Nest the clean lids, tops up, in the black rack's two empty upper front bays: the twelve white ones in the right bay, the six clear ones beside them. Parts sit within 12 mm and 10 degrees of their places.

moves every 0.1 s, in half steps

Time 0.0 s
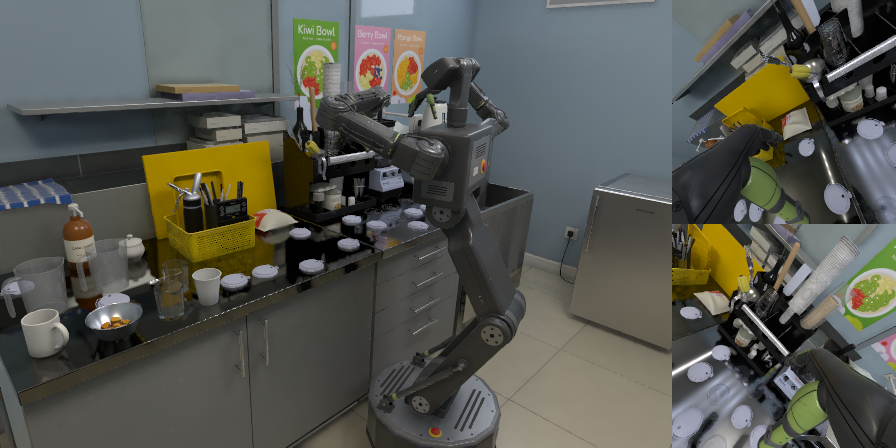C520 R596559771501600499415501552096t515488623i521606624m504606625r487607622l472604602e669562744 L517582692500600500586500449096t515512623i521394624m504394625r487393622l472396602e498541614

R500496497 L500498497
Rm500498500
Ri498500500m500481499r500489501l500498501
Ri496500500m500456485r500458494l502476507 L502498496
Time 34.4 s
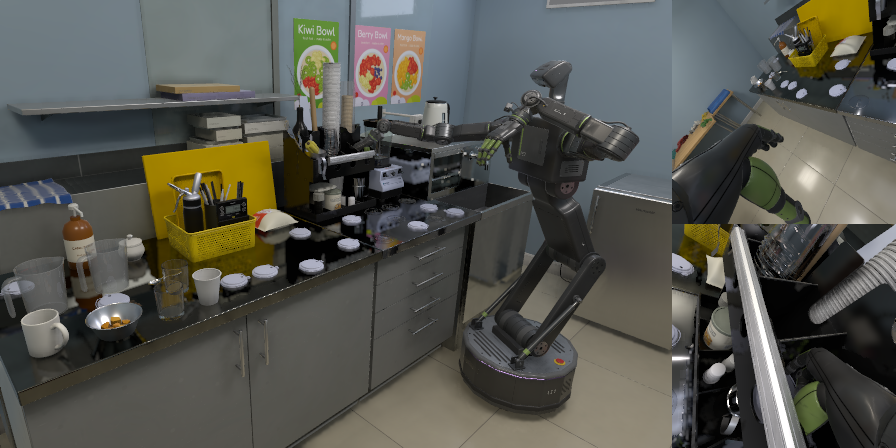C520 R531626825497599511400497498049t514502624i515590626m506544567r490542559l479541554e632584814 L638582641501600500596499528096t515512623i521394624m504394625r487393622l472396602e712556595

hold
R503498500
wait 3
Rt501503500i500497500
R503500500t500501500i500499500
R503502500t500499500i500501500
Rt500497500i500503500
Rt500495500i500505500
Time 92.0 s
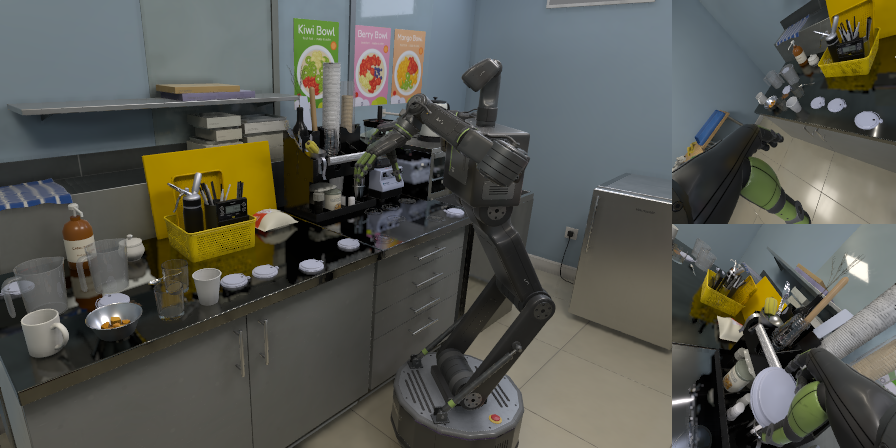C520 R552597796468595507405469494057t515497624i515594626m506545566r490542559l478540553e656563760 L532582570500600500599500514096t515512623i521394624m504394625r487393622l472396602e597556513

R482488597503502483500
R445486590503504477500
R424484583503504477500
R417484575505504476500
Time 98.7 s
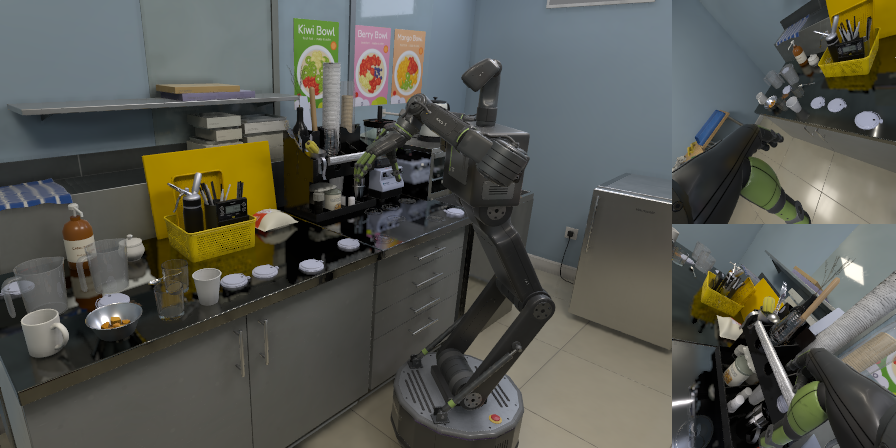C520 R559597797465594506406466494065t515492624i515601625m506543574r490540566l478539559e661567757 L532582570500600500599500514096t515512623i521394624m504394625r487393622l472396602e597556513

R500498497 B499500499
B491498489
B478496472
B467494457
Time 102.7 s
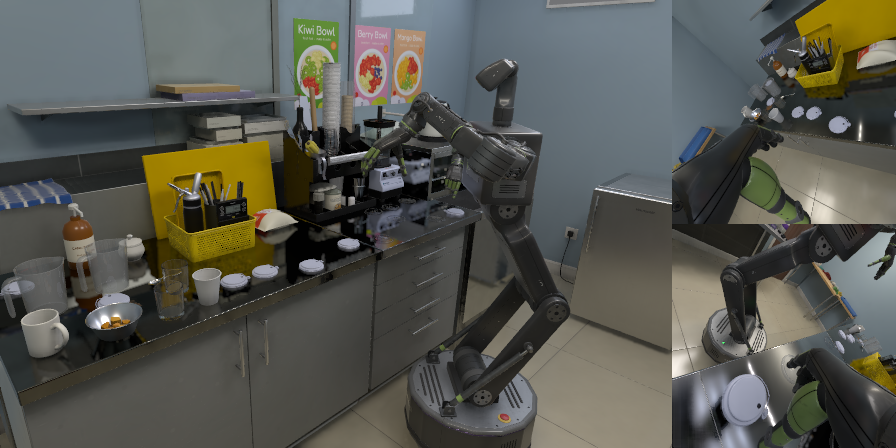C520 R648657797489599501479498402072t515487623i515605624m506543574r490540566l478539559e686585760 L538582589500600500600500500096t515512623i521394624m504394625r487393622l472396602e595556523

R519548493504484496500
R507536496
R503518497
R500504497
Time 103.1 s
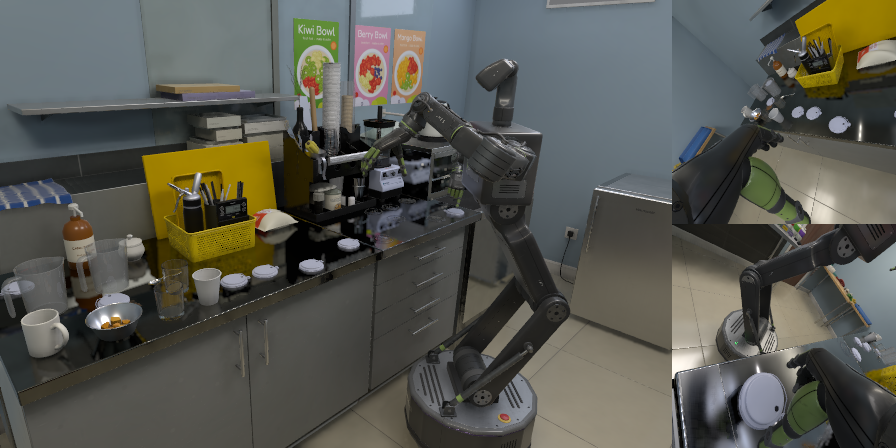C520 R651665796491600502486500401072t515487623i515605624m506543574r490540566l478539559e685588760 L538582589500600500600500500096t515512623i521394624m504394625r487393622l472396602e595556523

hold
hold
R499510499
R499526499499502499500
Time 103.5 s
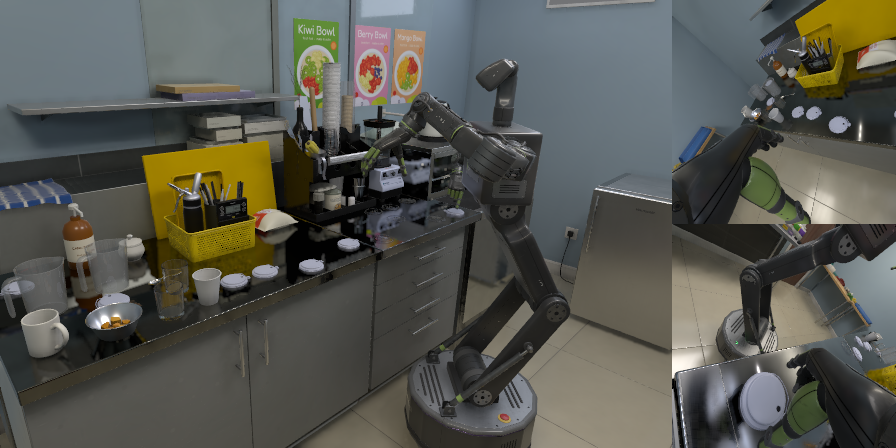C520 R651667796491600502486500401072t515487623i515605624m506543574r490540566l478539559e684588760 L538582589500600500600500500096t515512623i521394624m504394625r487393622l472396602e595556523

R497538497
R497540497500502500500
R497534497
R500526497
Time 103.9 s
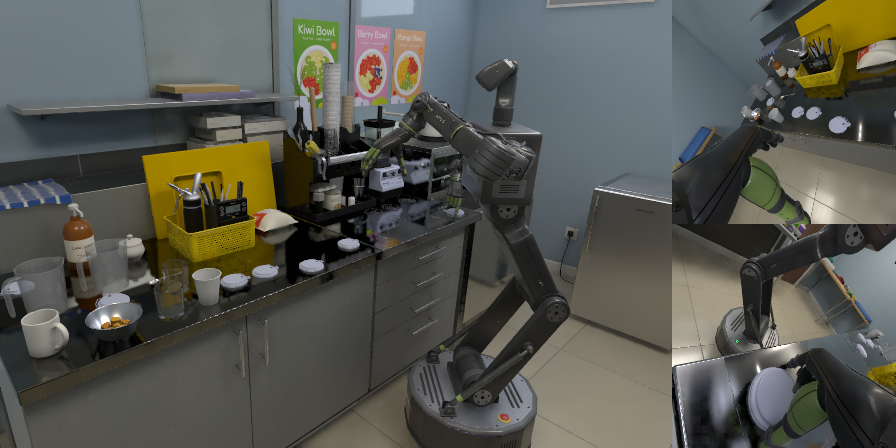C520 R650675796491600501485500401072t515487623i515605624m506543574r490540566l478539559e682593761 L538582589500600500600500500096t515512623i521394624m504394625r487393622l472396602e595556523

hold
R499504499500500500500
R500504500t501501500
Rt501502501
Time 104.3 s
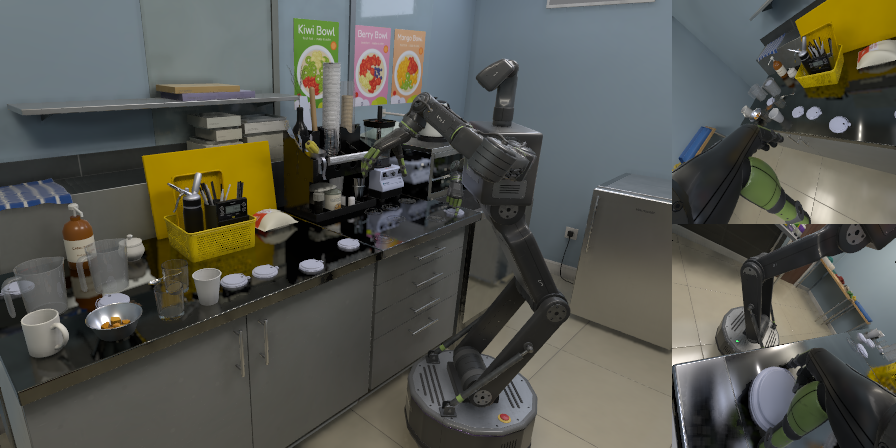C520 R650676796491600501485500401073t514486622i515606624m506543574r490540566l478539559e681594761 L538582588500600500600500500096t515512623i521394624m504394625r487393622l472396602e595556523

R500502500t501507502i500490502
R500498500t501518502i500483502
R500494500t500510503i500492503m500500499r500500499
R500496500t501510502i501492502m500500497r500500497l501500498
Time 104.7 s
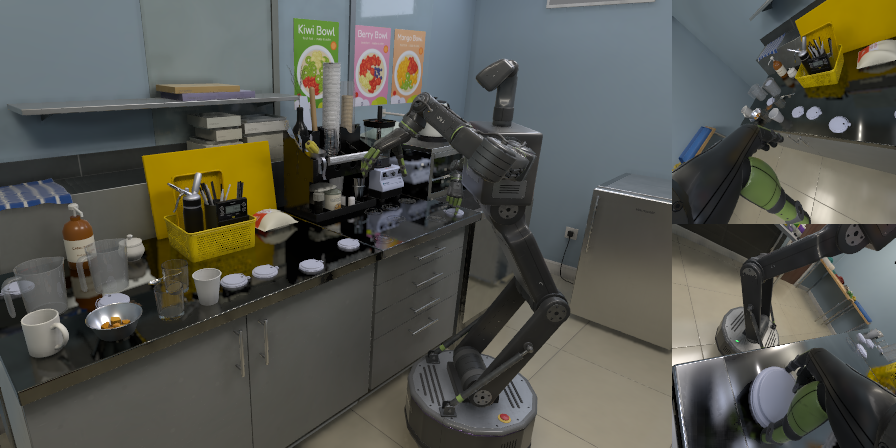C520 R650675796491600501485500401059t514496625i514597626m506543574r490540566l478539559e681594761 L538582588500600500600500500096t515512623i521394624m504394625r487393622l472396602e595556523

Rt501507501i501494501
Ri501494500m500500497r500500497l501500497
Ri500497499m500500497r500500497
R501496499t500507501m500500497r500500497l500500498
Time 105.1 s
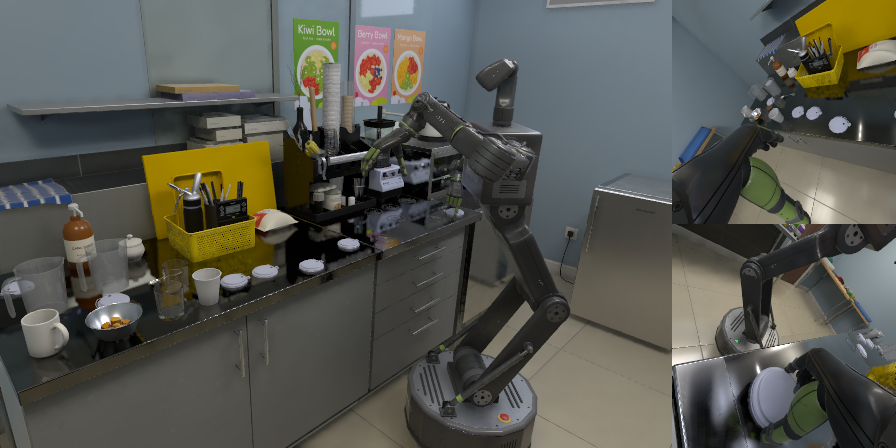C520 R650675796491600501485500401057t515497625i515595627m506544570r490540562l479540556e681594761 L538582589500600500600500500096t515512623i521394624m504394625r487393622l472396602e595556523

R501486499500500500500m500500497l500501498
R499470499
R490442498i501495501m500501498r500501499l500501499
R482420498499502501500
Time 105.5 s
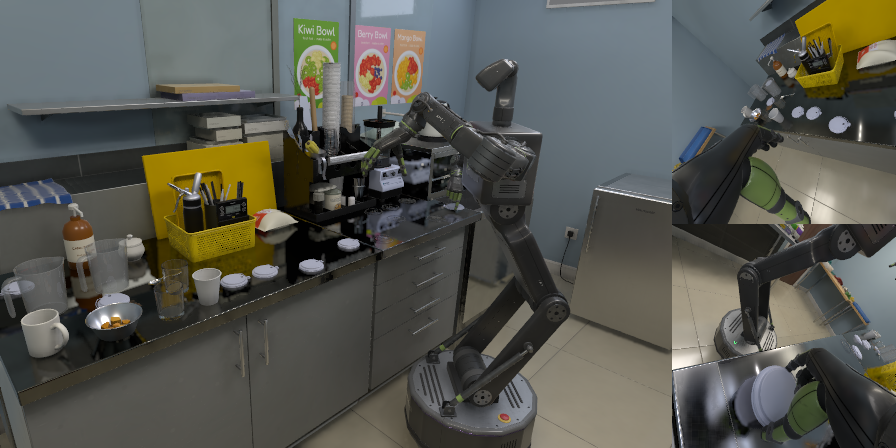C520 R649666796491600501484499401057t515498625i515596625m506544567r490540560l479541554e683590761 L538582589500600500600500500096t515512623i521394624m504394625r487393622l472396602e595556523

R468414498497512503500
R453418500496524504500i500494501r500501499
R438424501494532505500
R425432499493534507500
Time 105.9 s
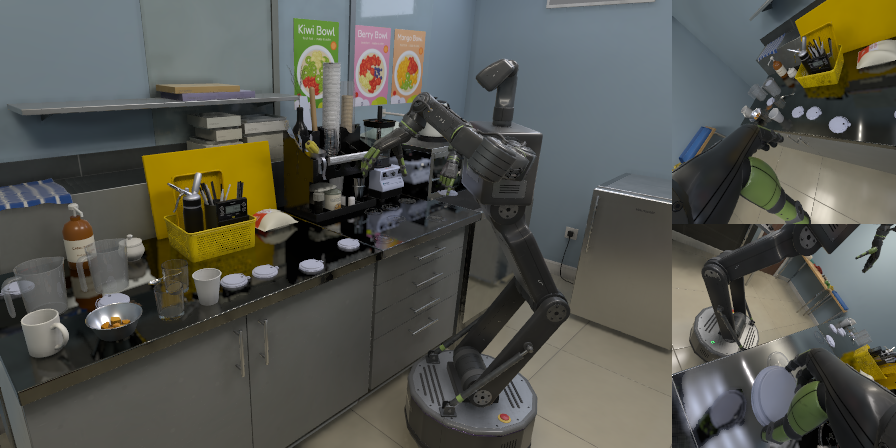C520 R638649796488599500467496406057t515498625i515595626m506545566r490541559l478541554e686585760 L538582589500600500600500500096t515512623i521394624m504394625r487393622l472396602e595556523

R419438499491536508500
R415440500493536510500
R415442500494536508500
R417442499493536507500
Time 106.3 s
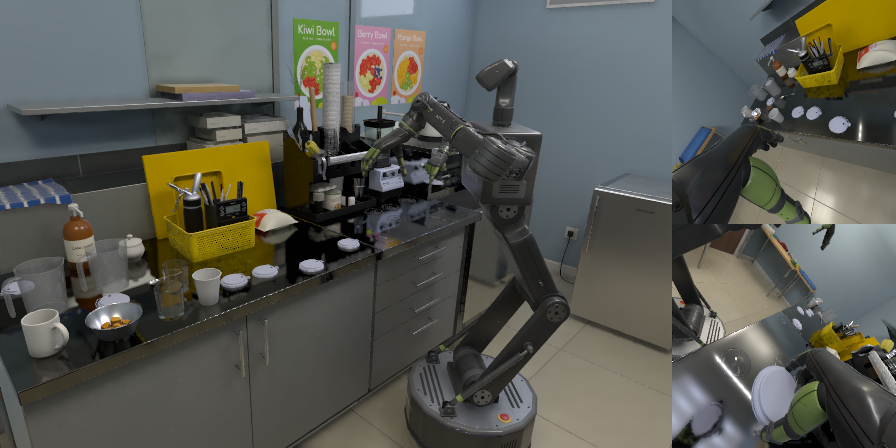C520 R619637796482598499443488419057t515498625i515595626m506545566r490541559l478541554e684584762 L538582589500600500600500500096t515512623i521394624m504394625r487393622l472396602e595556523

R418442498493536507500
R417442499494536508500
R417442499494534508500
R418440498493534510500
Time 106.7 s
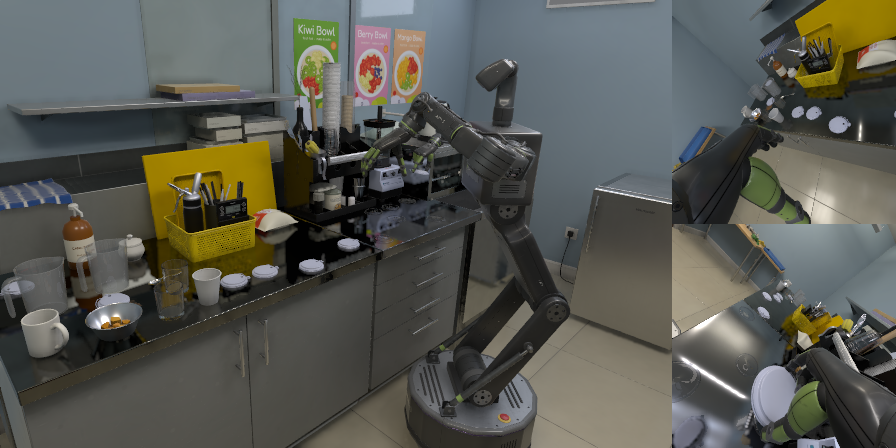C520 R600625797476597499425481437057t515498625i515595626m506545566r490541559l478541554e682583763 L538582589500600500600500500096t515512623i521394624m504394625r487393622l472396602e595556523

R418440498494536508500
R419442499494536508500
R417442499494536508500
R417442499493536507500
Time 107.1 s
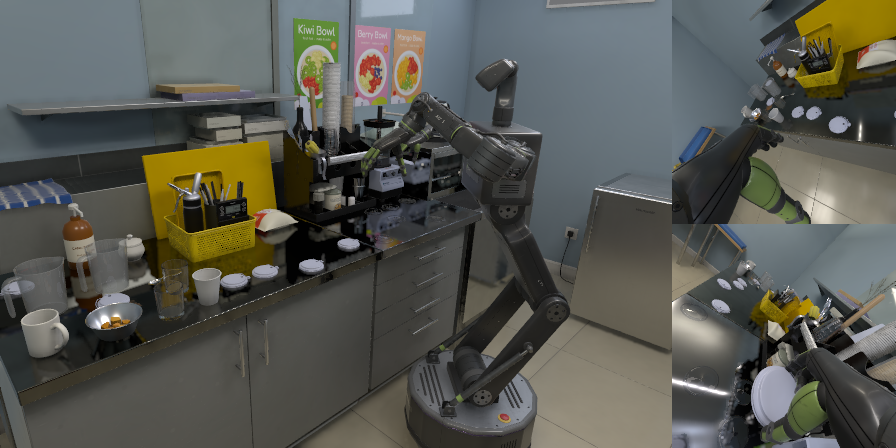C520 R582613797471596502412474460057t515498625i515595626m506545566r490541559l478541554e678580766 L538582589500600500600500500096t515512623i521394624m504394625r487393622l472396602e595556523

R417442499494536508500
R418444500494536508500
R421448509494536508500
R422454519494534505500
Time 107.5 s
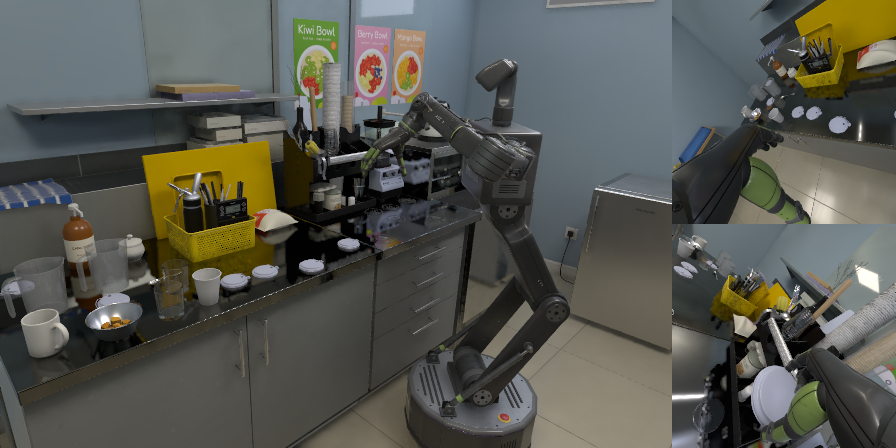C520 R564602799467594505406468486057t515498625i515595626m506545566r490541559l478541554e671574771 L538582589500600500600500500096t515512623i521394624m504394625r487393622l472396602e595556523

R418460533497524497500
R414466548500514486500
R413474563503508480500
R419482571503504477500
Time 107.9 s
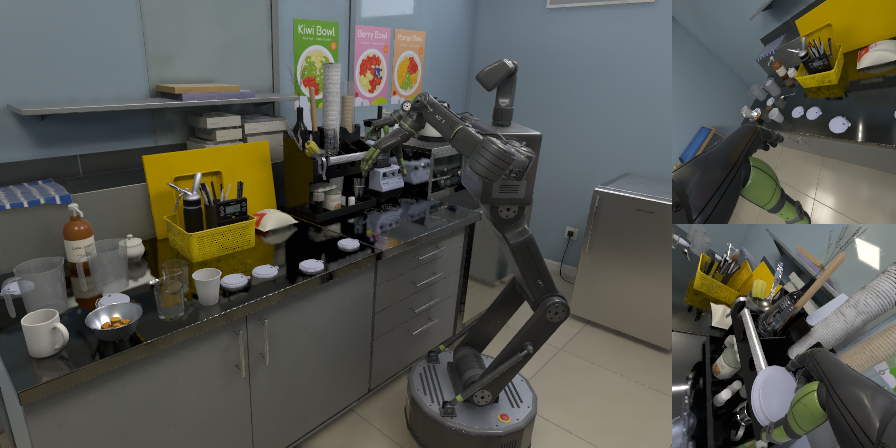C520 R546596810478597508402478496057t515498625i515595626m506545566r490541559l478541554e650569778 L538582589500600500600500500096t515512623i521394624m504394625r487393622l472396602e595556523

R430488569503502480500
R437490562505504482500
R452490551505504485500
R466492534503502489500
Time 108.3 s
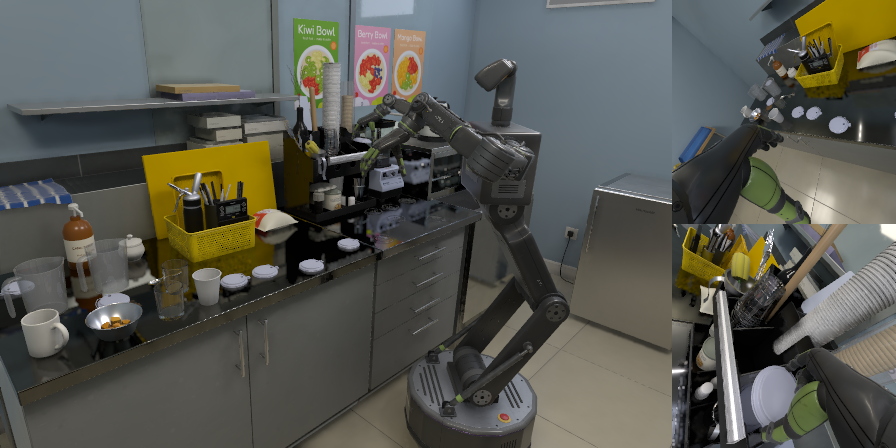C520 R533594823491599510400491498057t515498625i515595626m506545566r490541559l478541554e620569777 L538582589501600500600499500096t515512623i521394624m504394625r487393622l472396602e595557523

R484494518502500493500
R498494507
R504496502
hold
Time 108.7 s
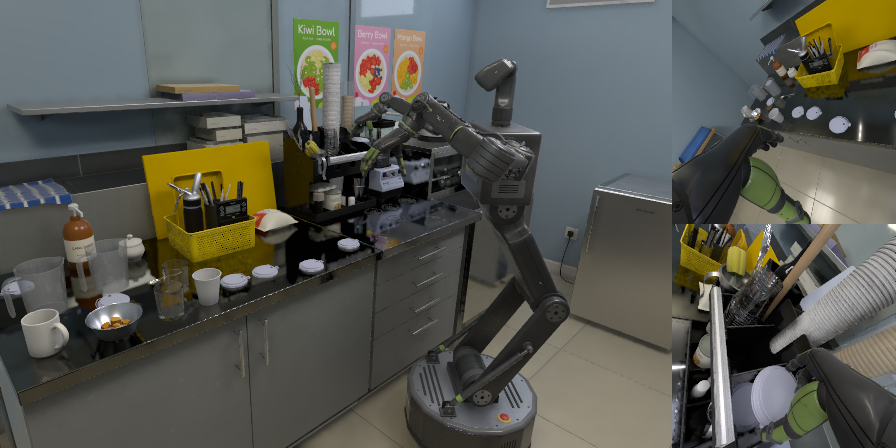C520 R531594825493599510400493497057t515498625i515595626m506545566r490541559l478541554e612567775 L538582589500600500600500500096t515512623i521394624m504394625r487393622l472396602e595556523

hold
hold
Rt501505500i499494501
R504496496
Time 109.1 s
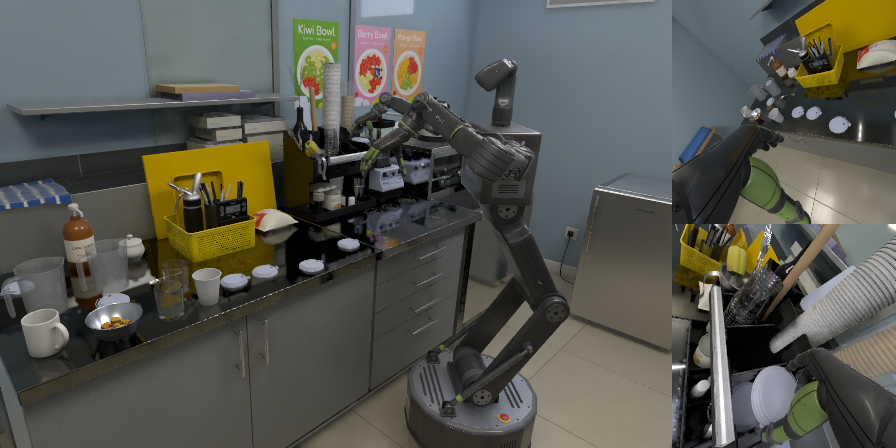C520 R531594825493599510400493497057t515498625i515595626m506545566r490541559l478541554e612567775 L538582589501600500600499500096t515512623i521394624m504394625r487393622l472396602e595556523

hold
hold
hold
R501496499
hold
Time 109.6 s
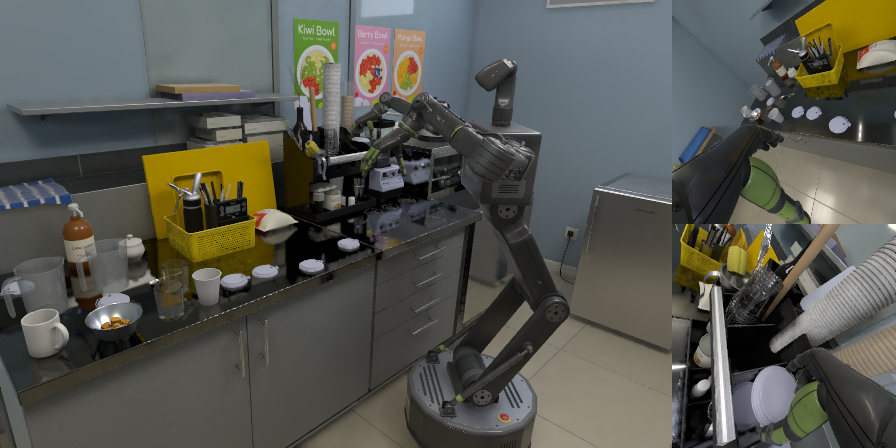C520 R532594825493599510400493497057t516498624i514595626m506545566r490541559l478541554e613567775 L538582589501600500600499500096t515512623i521394624m504394625r487393622l472396602e595556523

R500502494
R500508494501500499500 L503498497
R502516496
R502522496t499506501i501495501
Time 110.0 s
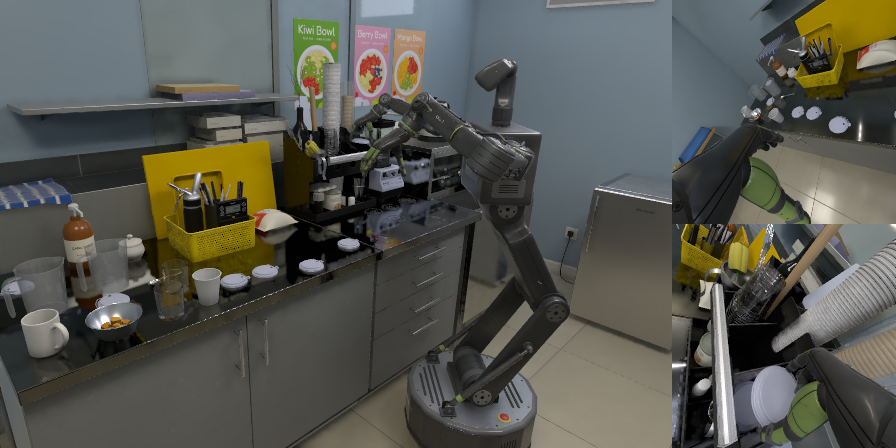C520 R531596825494599511400494497057t516498624i514595626m506545566r490541559l478541554e613568775 L538582589501600500600499500096t515512623i521394624m504394625r487393622l472396602e595556523

R500530497
R500536497
R501544499499500499500
R503552500
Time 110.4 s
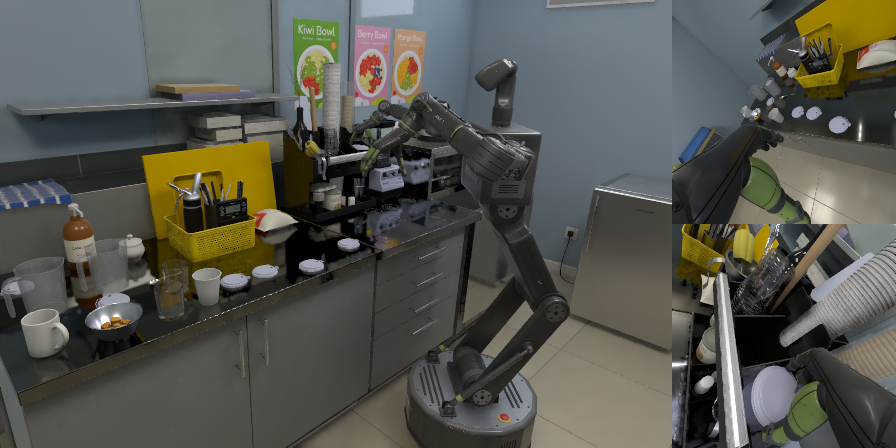C520 R531605825494599510400494497057t515498625i515595626m506545566r490541559l478541554e615571776 L538582589501600500600499500096t515512623i521394624m504394625r487393622l472396602e595556523

R501556499499500499500
R501552499497500497500
R501540499
R501524499
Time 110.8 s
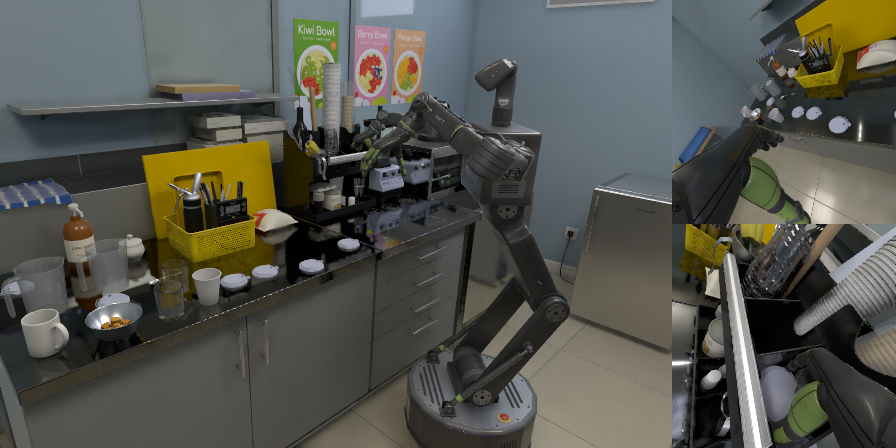C520 R531617825496600509400496497057t515498625i515596626m506545566r490541559l478541554e614574776 L538582589501600500600499500096t515512623i521394624m504394625r487393622l472396602e595556523

R503508497
hold
hold
hold
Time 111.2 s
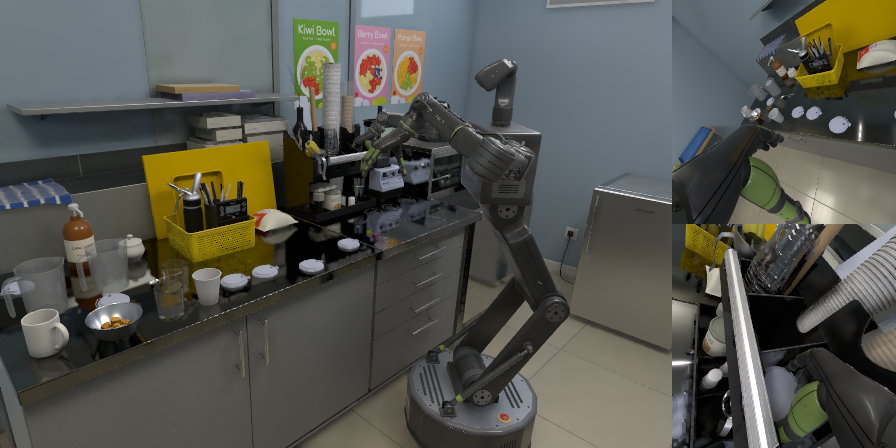C520 R531618825496600509400496497057t515498625i515596626m506545566r490541559l478541554e614574776 L538582589501600500600499500096t515512623i521394624m504394625r487393622l472396602e595556523

Rt500503501i500496501
Rt500501500i500499500
Rt500499500i500501500
Rt500497500i500504500
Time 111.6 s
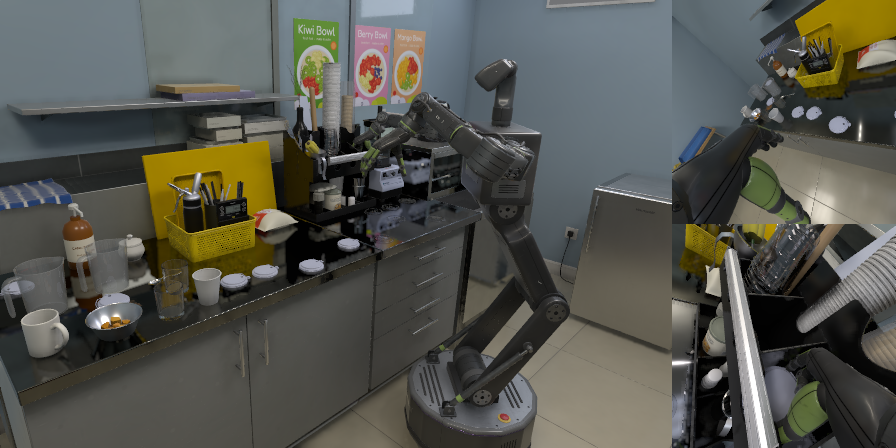C520 R531618825496600509400496497059t515497625i515597626m506545566r490541559l478541554e614574776 L538582589501600500600499500096t515512623i521394624m504394625r487393622l472396602e595556523

Rt500496500i500504500
Rt500496500m500500501r500500501l500500501
Ri500501500m500499504r500499503l500500502
Rm500499505r500499505l500500503
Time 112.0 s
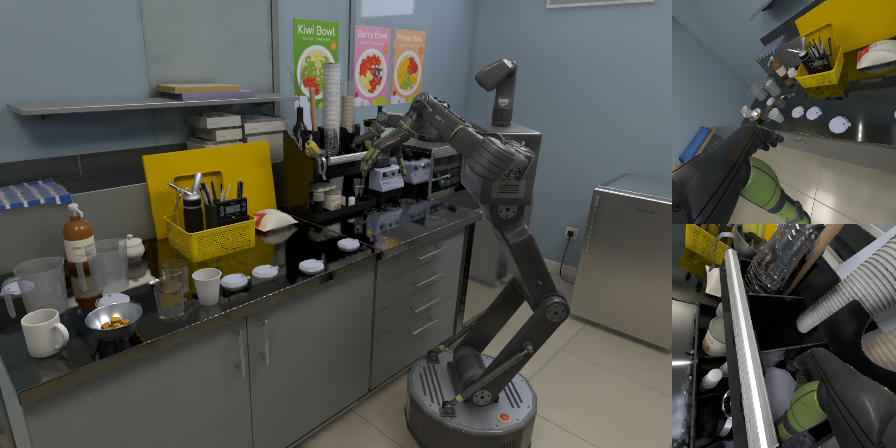C520 R531618825496600509400496497064t515493625i515600625m506544569r490540561l478541555e614574776 L538582589501600500600499500096t515512623i521394624m504394625r487393622l472396602e595556523

Rm500499505l500500502
R503494497
R503486497m500500501l500499501
R503466497l501499501
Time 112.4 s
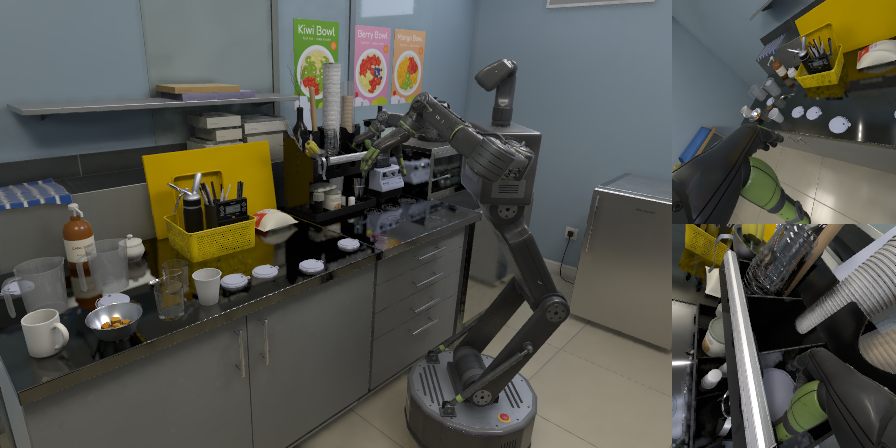C520 R531616825496600509400496497064t515493625i515601625m506543572r490540564l478540557e614574776 L538582589501600500600499500096t515512623i521394624m504394625r487393622l472396602e595556523

R503442497
R504414496e486468497 Le497500503
R509400492500500503500
R526424475500500508500l500499501
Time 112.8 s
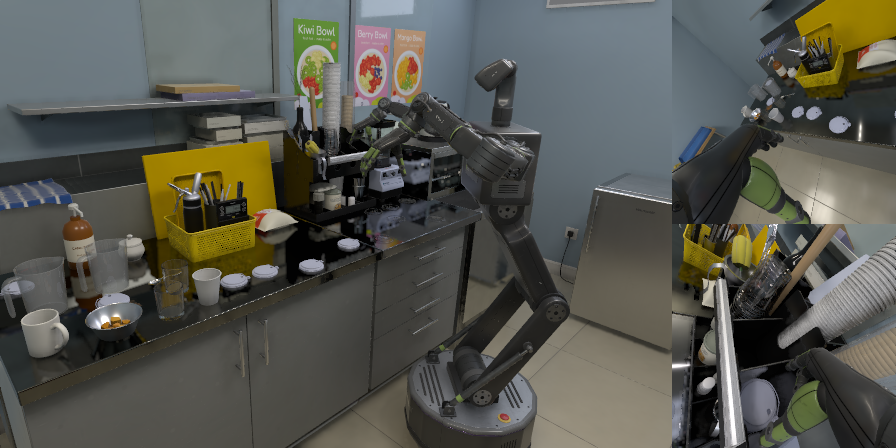C520 R531599824494599509400494497064t515493624i515601625m506543572r490540565l479540558e613569776 L538582589501600500600499500096t515512623i521394624m504394625r487393622l472396602e595557523

R542458460500498511500t500499500i500501500m500500501r500500501
R554476452500498514500
R564490440498498518500m500500501l500500501
R574502427498496521500m500500501
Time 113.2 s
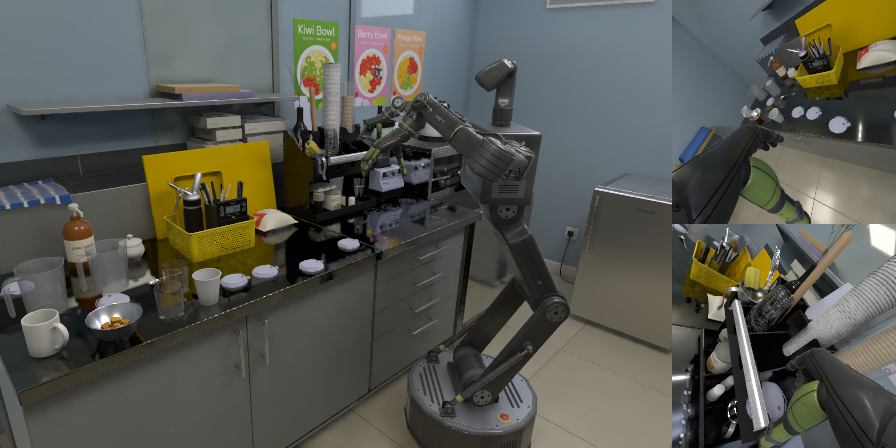C520 R543595813482598509402482496065t515492624i515601625m506543573r490540565l479539559e637569779 L538582589501600500600499500096t515512623i521394624m504394625r487393622l472396602e595557523

R580508419499496523500
R579510420498496524500
R563508435497496520500
R541506456498498513500e560512479
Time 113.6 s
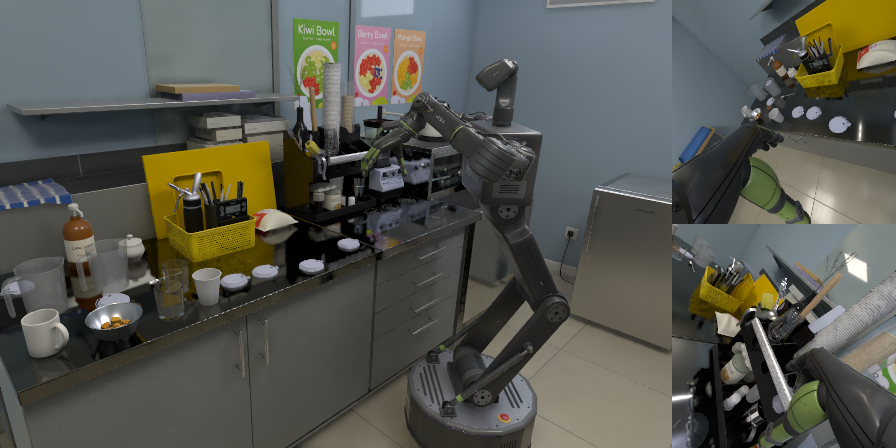C520 R557597798467594508406468494065t515492624i515601625m506543574r490540566l479539559e665568774 L538582588500600500600500500096t515512623i521394624m504394625r487393622l472396602e595557523

R519504476e530512488
R506500492e510504496
R501498499499498501500
hold
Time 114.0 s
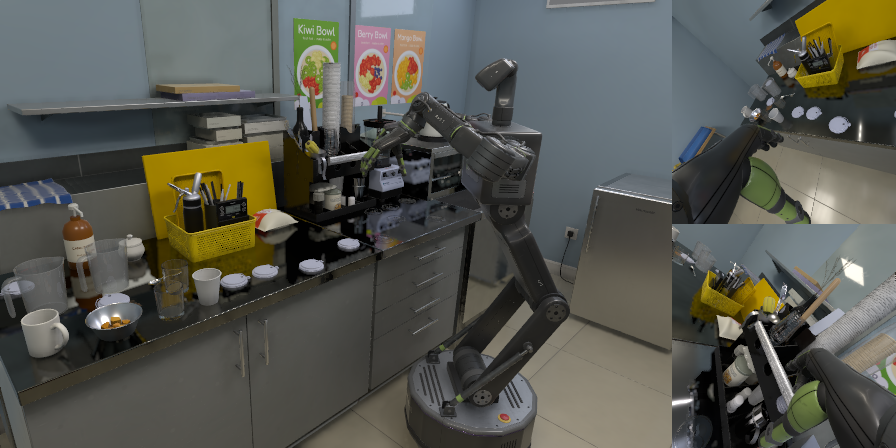C520 R559597796465593507406466493065t515492624i515601625m506543574r490540566l479539559e669569772 L538582589501600500600499500096t515512623i521394624m504394625r487393622l472396602e595556523

R501498499
hold
B500507508
B500520523
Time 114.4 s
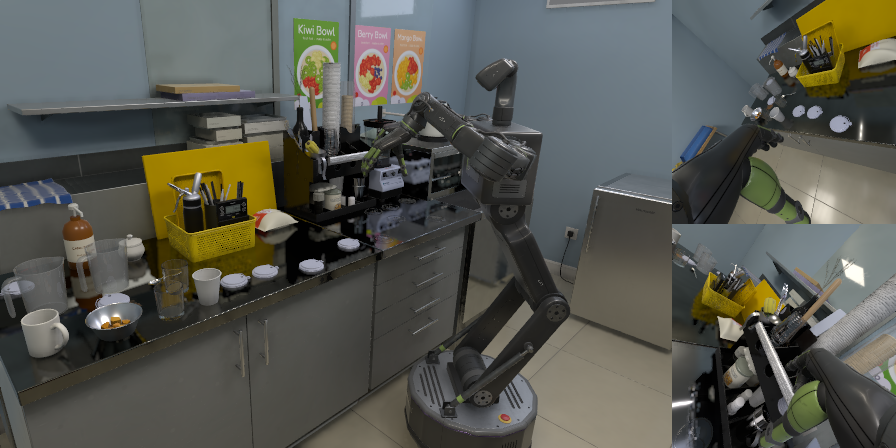C520 R556598795465593506407465492065t515492624i515601625m506543574r490540566l479539559e668569771 L539581586501600499600500501096t515512623i521394624m504394625r487393622l472396602e596556522

B500535539
B499547552
B499553559
B499554560
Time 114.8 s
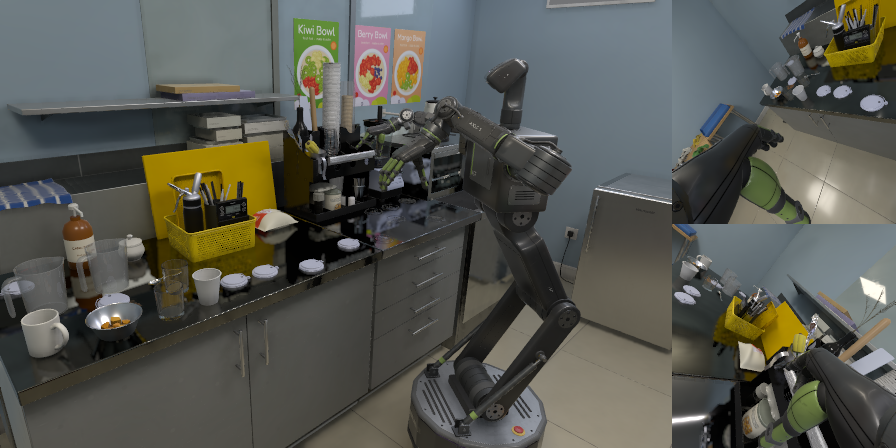C520 R534597755464593501409466477065t515492624i515601625m506543574r490540566l479539559e650569755 L550582547501600501598499517096t515512623i521394624m504394625r487393622l472396602e616557497

B499550555
B499541546
B500528532
B500513516
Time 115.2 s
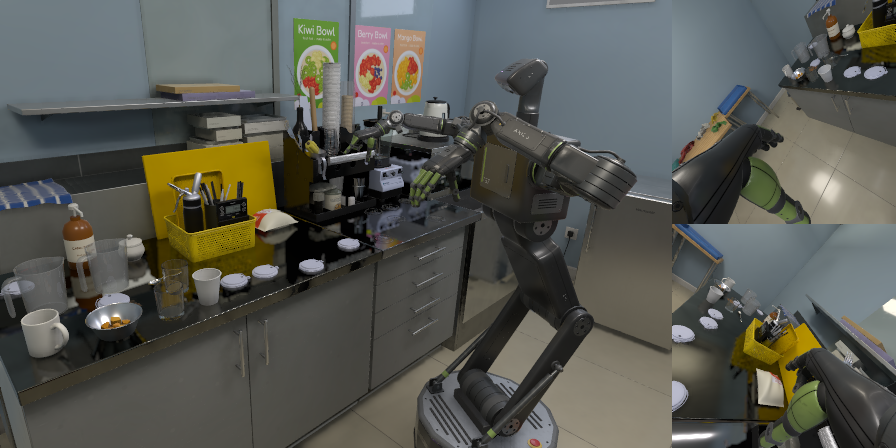C520 R522597725465593497412466466065t515492624i515601625m506543574r490540566l479539559e635570736 L564582520500600501596500529096t515512623i521394624m504394625r487393622l472396602e636556476

hold
hold
hold
hold
